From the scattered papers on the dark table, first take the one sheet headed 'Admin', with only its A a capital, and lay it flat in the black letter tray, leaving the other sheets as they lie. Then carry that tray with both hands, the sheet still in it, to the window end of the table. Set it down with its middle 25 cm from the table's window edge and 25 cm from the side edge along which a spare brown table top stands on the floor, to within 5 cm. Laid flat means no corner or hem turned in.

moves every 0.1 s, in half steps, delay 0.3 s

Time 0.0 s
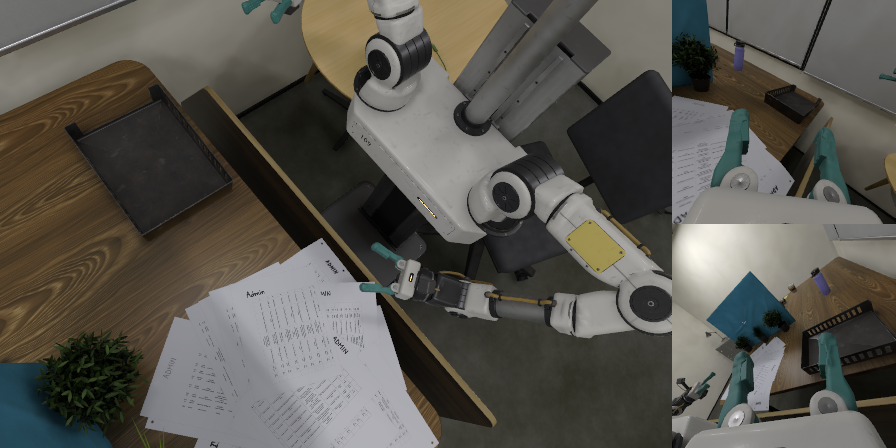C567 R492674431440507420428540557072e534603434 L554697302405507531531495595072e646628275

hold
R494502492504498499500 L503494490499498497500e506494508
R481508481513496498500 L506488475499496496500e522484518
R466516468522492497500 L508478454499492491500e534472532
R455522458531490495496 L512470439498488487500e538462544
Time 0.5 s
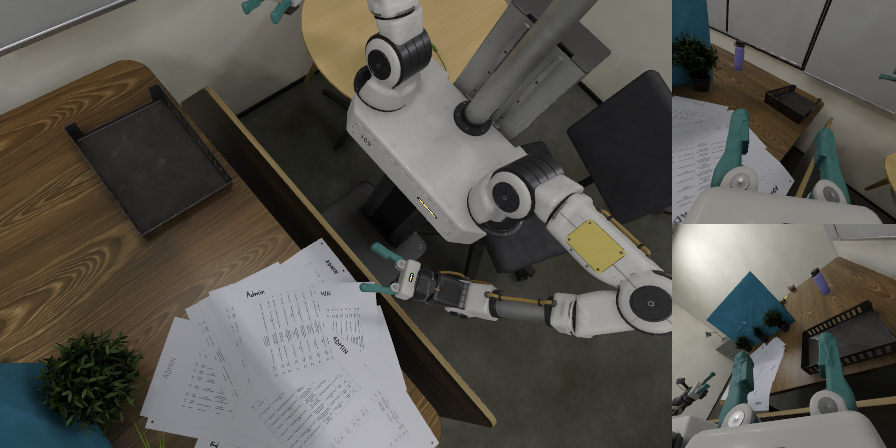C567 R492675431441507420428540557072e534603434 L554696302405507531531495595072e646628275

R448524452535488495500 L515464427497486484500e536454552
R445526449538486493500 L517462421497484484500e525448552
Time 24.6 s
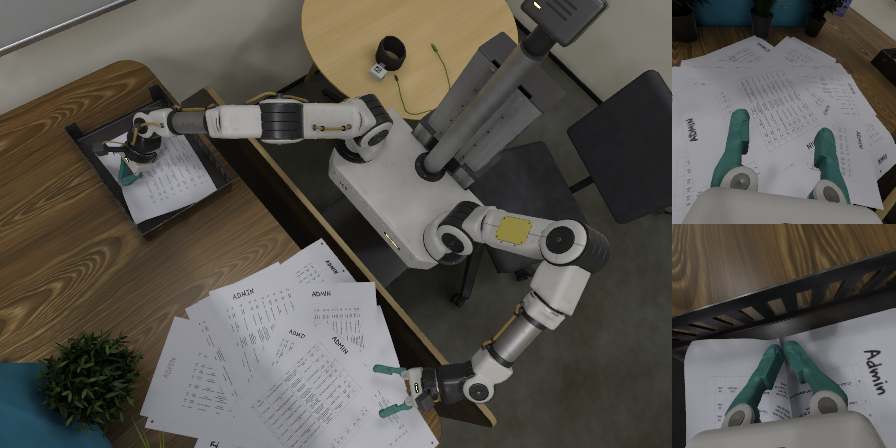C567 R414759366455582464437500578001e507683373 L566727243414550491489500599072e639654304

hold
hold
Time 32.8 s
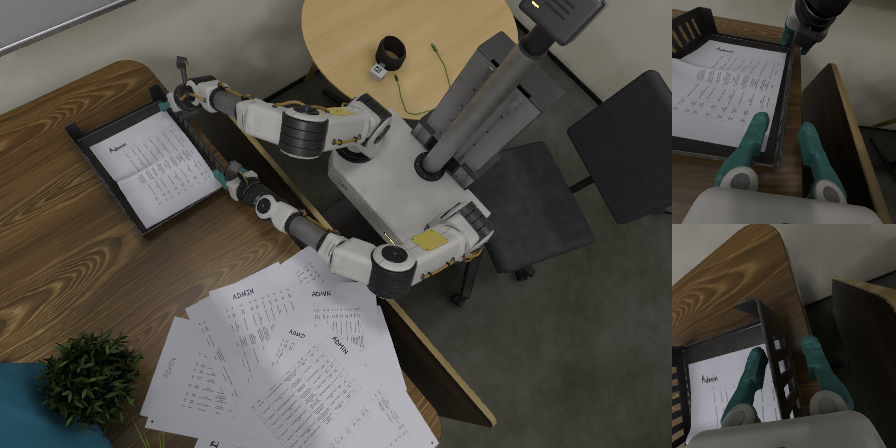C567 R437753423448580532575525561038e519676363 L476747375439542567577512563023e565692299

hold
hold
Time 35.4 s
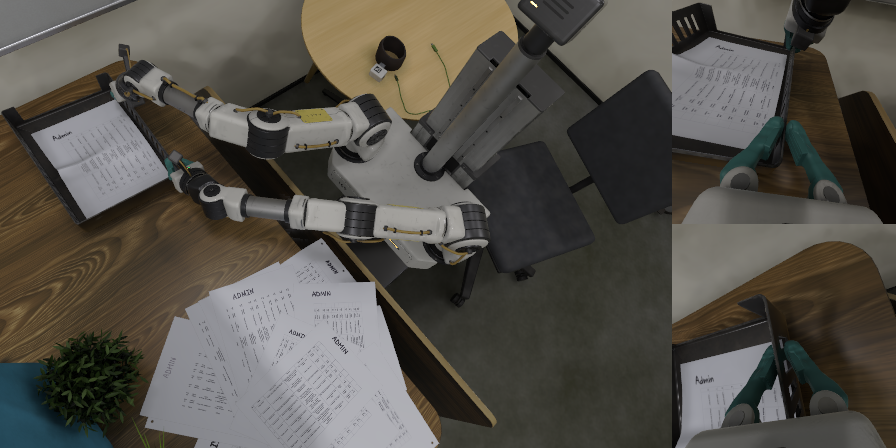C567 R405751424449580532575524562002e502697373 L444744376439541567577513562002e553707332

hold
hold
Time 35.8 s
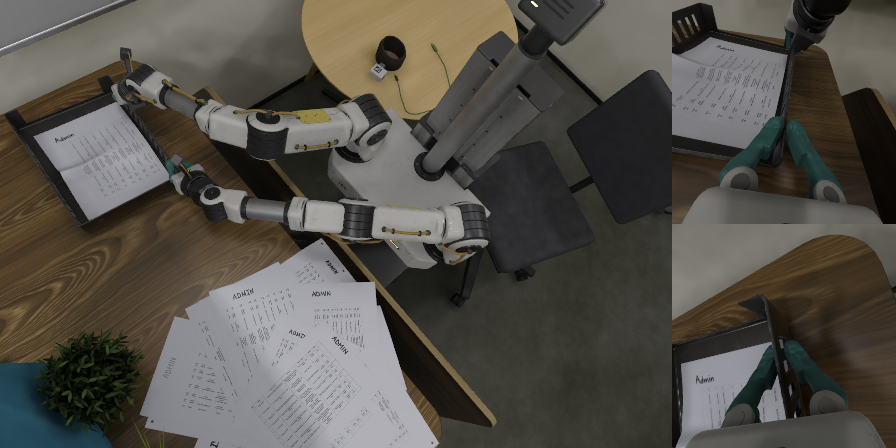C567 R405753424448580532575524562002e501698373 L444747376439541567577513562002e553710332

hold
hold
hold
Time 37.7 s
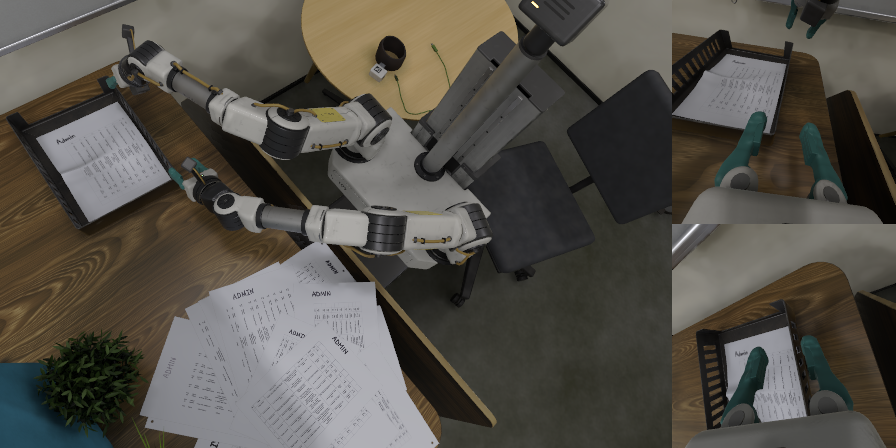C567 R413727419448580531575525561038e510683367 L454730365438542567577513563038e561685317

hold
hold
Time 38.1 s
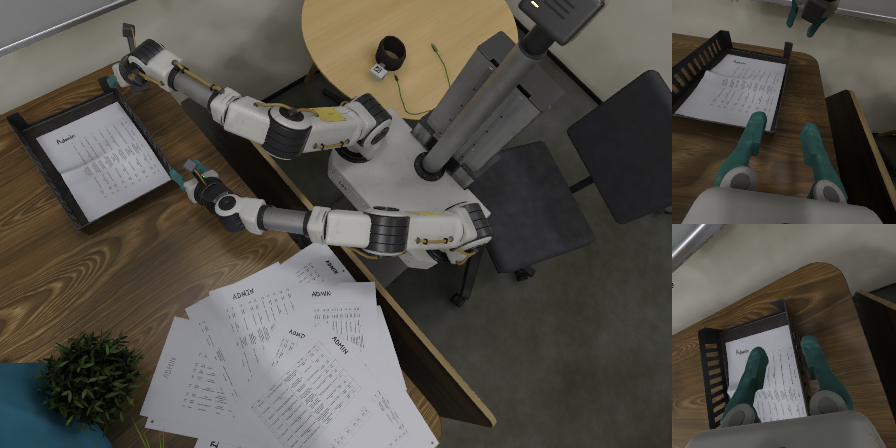C567 R413727419448580531575525561038e511683366 L454730365439542567577513562038e561685317

hold
hold
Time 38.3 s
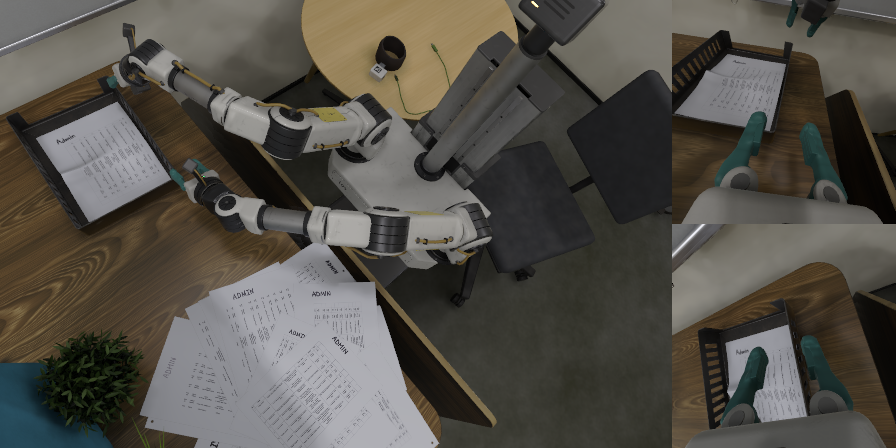C567 R413727419448580531575525561038e511683366 L455730365439542567577513562038e561685317

hold
hold
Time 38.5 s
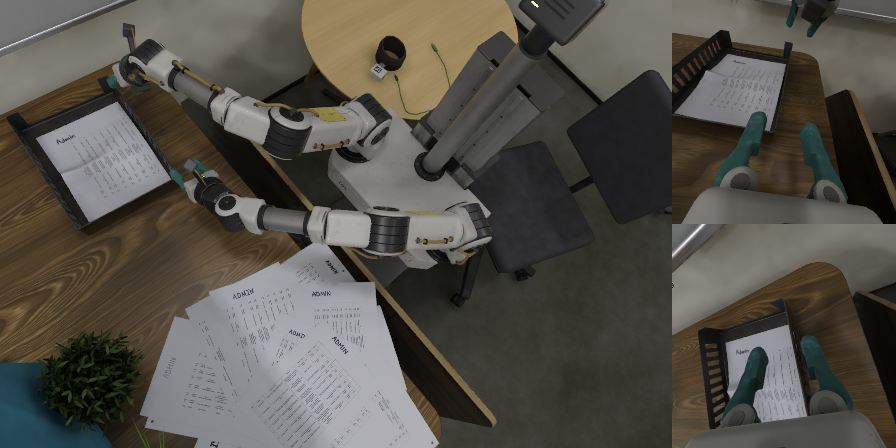C567 R413727419448580531575525561038e511683366 L455730365439542567577513562038e561685317

hold
hold
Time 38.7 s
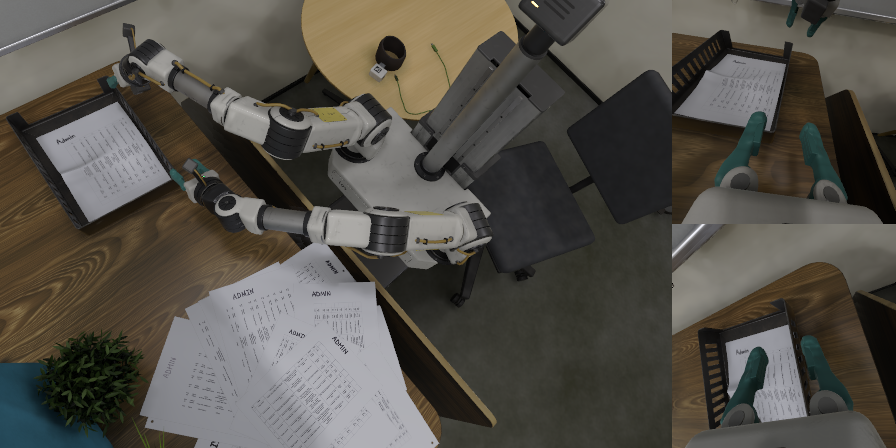C567 R413727419448580531575525561038e511683366 L455730365439542567577513562038e561685317

done
